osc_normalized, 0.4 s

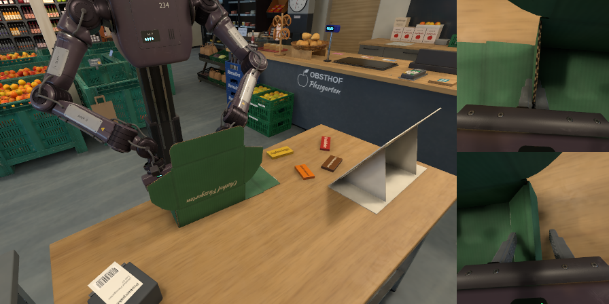R 456 -154 839, 35 12 -93, -3 -99 -14, 56. L 471 104 802, 33 -1 -94, -3 -100 0, 3. Base. Camera 1125 -273 1427, -75 40 -53, 50 86 -5

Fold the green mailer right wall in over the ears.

[0.002, -0.004, -0.125, -0.175, 0.008, 0.004, -0.02, 0.000, 0.002, 0.000, 0.000, 0.000, 0.000, 1.00, 0.000, 0.000, 0.000]
